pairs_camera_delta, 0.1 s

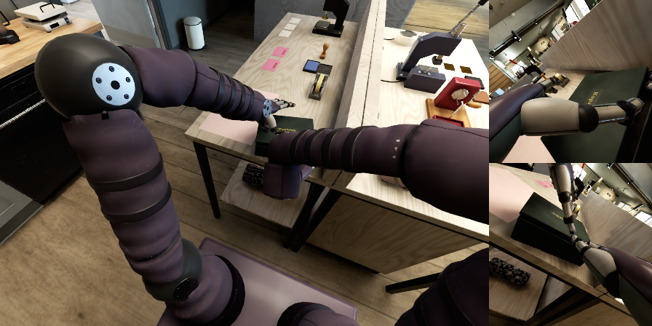R 140 61 681, 8 50 86, 53 -75 39, 31, tips 61 119 82, 27 159 110, 4 170 116, -18 161 111, -41 136 96. L 99 -128 777, 18 44 88, -67 71 -21, 114, tips 112 -11 99, 27 -159 110, 4 -161 126, -16 -146 124, -36 -127 106. Camera 1488, 0 -60 -80

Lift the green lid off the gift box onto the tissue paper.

R: position x=+0 y=+1 z=+1 rotation rx=-0.3 ry=-0.2 rz=+0.2 grip=-2 thumb thumb_x=+0 thumb_y=+0 thumb_z=+1 index index_x=+0 index_y=+0 index_z=+0 middle middle_x=+1 middle_y=-3 middle_z=+3 ring ring_x=+0 ring_y=+0 ring_z=+0 | L: position x=+0 y=+0 z=+0 rotation rx=+0.0 ry=-0.1 rz=+0.1 thumb thumb_x=-1 thumb_y=-3 thumb_z=-1 middle middle_x=+0 middle_y=+1 middle_z=+0 ring ring_x=+0 ring_y=+0 ring_z=+0 little little_x=+0 little_y=-1 little_z=-1
